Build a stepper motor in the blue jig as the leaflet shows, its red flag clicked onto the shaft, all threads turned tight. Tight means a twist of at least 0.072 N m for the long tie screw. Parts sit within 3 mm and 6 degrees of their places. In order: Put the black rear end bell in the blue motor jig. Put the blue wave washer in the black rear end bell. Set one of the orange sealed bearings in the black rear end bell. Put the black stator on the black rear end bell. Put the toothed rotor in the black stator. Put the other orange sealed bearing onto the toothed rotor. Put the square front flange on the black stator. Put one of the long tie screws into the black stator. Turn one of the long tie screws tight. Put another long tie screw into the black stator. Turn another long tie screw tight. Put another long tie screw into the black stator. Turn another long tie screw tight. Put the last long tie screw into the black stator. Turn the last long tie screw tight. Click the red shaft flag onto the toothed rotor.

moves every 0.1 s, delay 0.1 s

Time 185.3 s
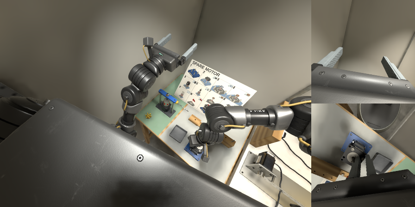C558 R552668283500600500400500493015e608576281 L525563357569480570570493429110e459640290

R501500500
hold
hold
hold
R500500499500475500500e499494503
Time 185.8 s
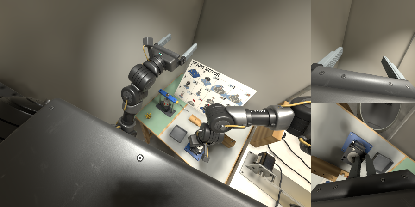C558 R553668283500600500400500493015e609576281 L525563357569480570570493429110e459640290

R500499499500450500500
R499499500500436500500
R500500500500436500500e498493503
R500500500500436500500
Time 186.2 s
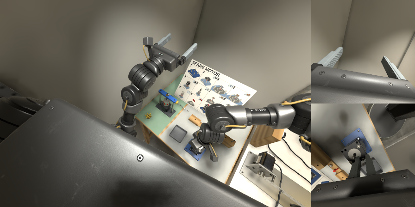C558 R553668283500600500425500434015e608573282 L525563357569480570570493429110e459640290

R501500500500436500500
R500500499500435500500e497492504
R500500500500435500500
R499499500500435500500
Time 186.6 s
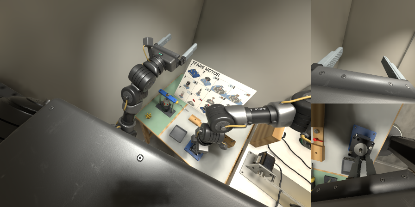C558 R553668283500600500503500400015e607570284 L525563357569480570570493429110e459640290

R499499500500435500500e496490505
R500500499500435500500
R500500500500435500500
R500500500500435500500
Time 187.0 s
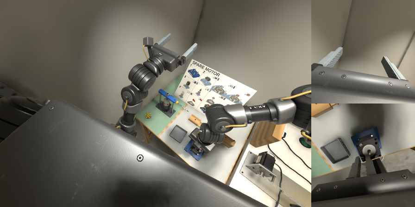C558 R553668282500600500580500440015e605567285 L525563357569480570570493429110e459640290

R500500500500435500500e495490505
R500500500500435500500
R500499500500436500500
R500500500500435500500
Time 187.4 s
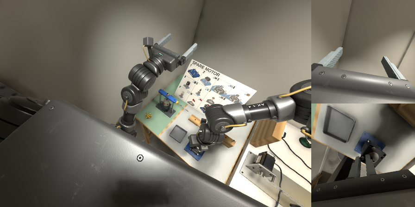C558 R553668283500600500597500525015e603564287 L525563357569480570570493429110e459640290

R500500499500435500500e504504498
R500500500500435500500
R500500499500436500500
R500500500500436500500
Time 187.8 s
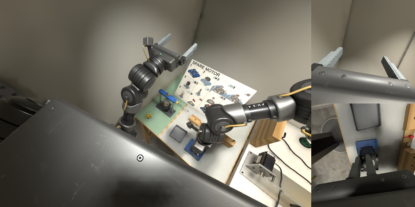C558 R553668282500600500551500586015e604564287 L525563357569480570570493429110e459640290

R500500500500436500500e502501499
R500500500500435500500
R500500500500435500500
R500500500500435500500
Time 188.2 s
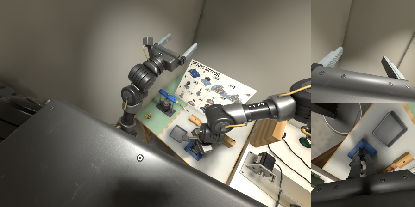C558 R553668282500600500455500589015e603563287 L525563357569480570570493429110e459640290

R500499500500439500500
R500499500500460500500
R500500500500483500485
hold
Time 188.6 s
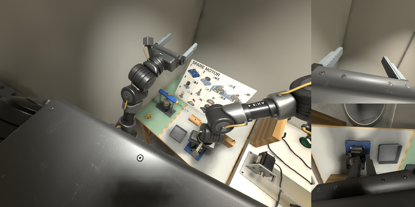C558 R553667283500600500409500541015e602561288 L525563357569480570570493429110e459640290

hold
hold
hold
hold
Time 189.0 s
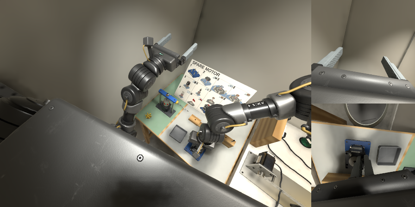C558 R553668283500600500408500540007e602562288 L525563357569480570570493429110e459640290

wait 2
R501500500500525500500
R501500500500550500500
R501500500500564500500e504506497
R501500500500564500500
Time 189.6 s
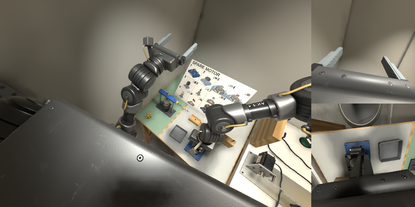C558 R553668283500600500426500567007e603563287 L525563357569480570570493429110e459640290

R501500499500564500500
R502500499500564500500
R502500499499565500500
R501500498499565500500e503506497
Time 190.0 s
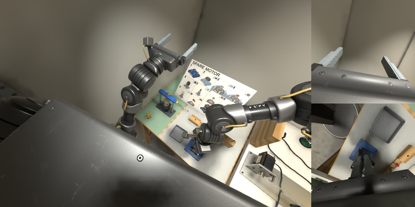C558 R553668283499600501516500599007e606567285 L525563357569480570570493429110e459640290

R501500498500564500500
R501500498500565500500
R501500498499565500500
R500500497499564500500
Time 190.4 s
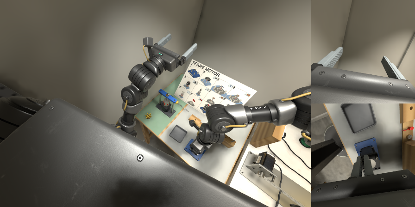C558 R553668283499600501587500550007e607570283 L525563357569480570570493429110e459640289

R500500497499564500500e501506498
R500500497499565500500
R499499497499565500500
R499499497499564500500
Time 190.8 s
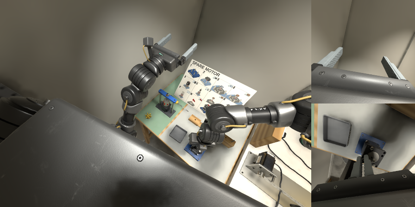C558 R553668283500600501593500464007e608573282 L525563357569480570570493429110e459640289

R499499497499564501500e501505497
R498499498499565501500e501501499
R498499498500564501500e497494503
R498499498500564500500
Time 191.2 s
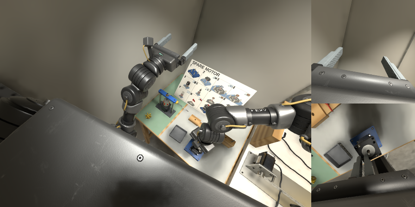C558 R553668283500600500531500405007e608573282 L525563357569480570570493429110e459640290

R498499498500565500500
R498499499499565501500e502507496
R498499499500565501500e500497501
R498499499500565501500e498493503
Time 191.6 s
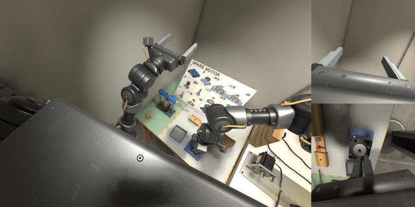C558 R553668282501600500455500411007e608575281 L525563357569480570570493429110e459640290

R498499500500564500500
R498499500500560500510
R499499500500540501507
R499499500500517501500
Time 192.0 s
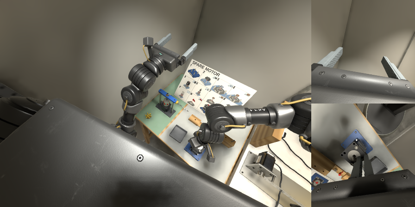C558 R553668283500600500401500485015e608575281 L525563357569480570570493429110e459640290

hold
hold
hold
hold
R500500500
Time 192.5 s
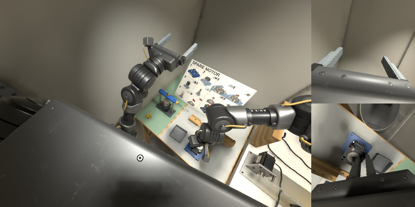C558 R553668282500600500400500492014e609575281 L525563357569480570570493429110e459640290

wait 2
R500500500500476500500e498494503
R500500500500451500500
R500500500501436500500
R500500500500435500500
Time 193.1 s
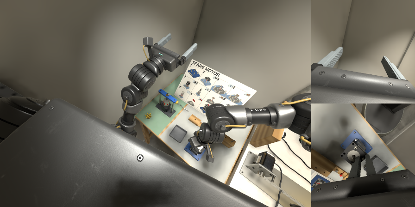C558 R553668283500600500408500462014e608573282 L525563357569480570570493429110e459640290

R500500500500436500500e496491505
R500500500500435500500
R500500500500436500500
R500500500500435500500e496492504
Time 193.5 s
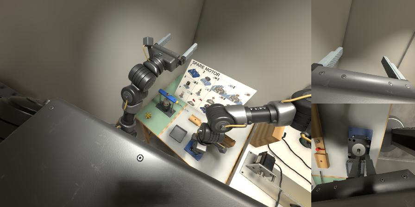C558 R553668283500600500482500402014e607570284 L525563357569480570570493429110e459640290

R500500500501435500500
R500500500501435500500
R500499500500435500500e496492504
R500499500500435500500
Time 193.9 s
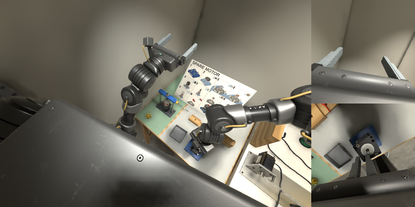C558 R553668283500600500566500425014e605567285 L525563357569480570570493429110e459640290

R500500500500436500500
R500500499500435500500e495491504
R500500500500436500500
R500499500500436500500e499497501
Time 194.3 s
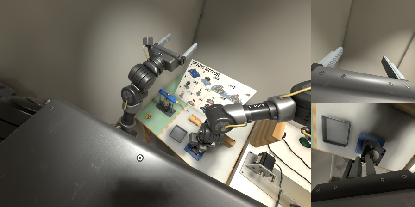C558 R553668283500600500600500504014e603563287 L525563357569480570570493429110e459640289

R500500500500436500500e502504498
R500500500500435500500
R500500500500435500500
R500500500500435500500e500500500
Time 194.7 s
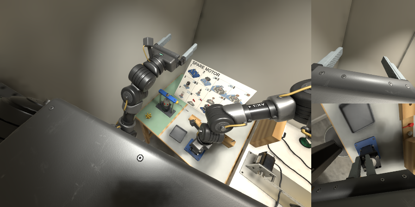C558 R553668283500600500569500572014e603564287 L525563357569480570570493429110e459640290

R499500499500435500500
R500500499500435500500
R500500500500435500500
R500500500500436500500
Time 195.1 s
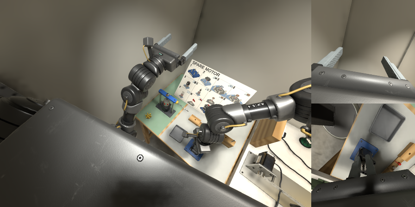C558 R553668283500600500476500597014e603563288 L525563357569480570570493429110e459640290

R500500500500435500500
R500499500500439500500
R500500500500460500500
R500500500500483500486
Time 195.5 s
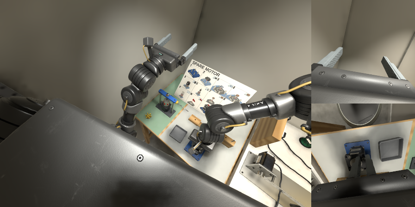C558 R553668283500600500415500553014e601561288 L525563357569480570570493429110e459640290

R500500500
hold
hold
hold
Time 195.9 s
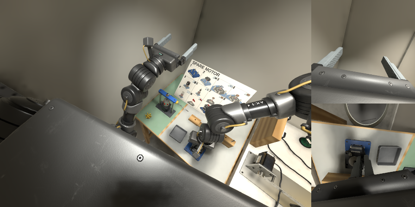C558 R553668283500600500408500540007e601561289 L525563357569480570570493429110e459640290

hold
R500500500500525500500
R500500500500550500500
R500500500500564500500
R500500500500564500500e505506497
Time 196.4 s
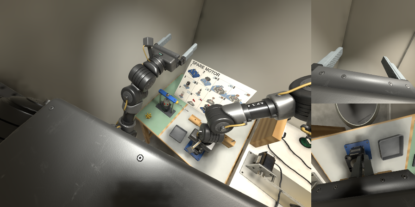C558 R553668283500600500433500575007e602562288 L525563357569480570570493429110e459640290

R500500500500564500500
R501500499500565500500
R501500499500565500500
R501500499500564500500e505505497
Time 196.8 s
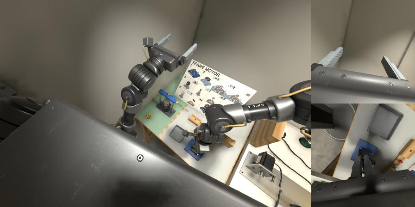C558 R553668283500600500526500596007e605566286 L525563357569480570570493429110e459640289

R500500499500565500500
R500500498500565500500
R500500498500564500500
R500500498500565500500
